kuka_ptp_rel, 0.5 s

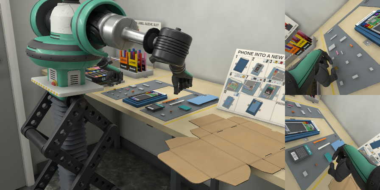R joints 35 85 -54 133 50 -43 34, 389 -231 95, 1 0 -100, 90 43 1, 2, tips 17 34 107, 18 60 108, 6 43 75, -10 40 66, -21 39 60. L joints 62 78 -97 136 16 -60 85, 361 233 32, 1 1 -100, -100 -5 -1, 5, tips 18 -32 106, 18 -62 108, 6 -43 74, -10 -40 66, -21 -39 60. Torso joints 306. Base. Camera -534 -1125 522, 59 74 -32, 78 -63 -1

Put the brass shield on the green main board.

R: PTP_REL {A1 -0.01, A2 0.05, A3 -0.01, A4 0.03, A5 -0.01, A6 0.05, A7 0.02}
R: GRIP(2.9)
L: PTP_REL {A1 -2.68, A2 -2.28, A3 -0.97, A4 -3.34, A5 -3.92, A6 1.54, A7 2.38}
L: GRIP(5.2)
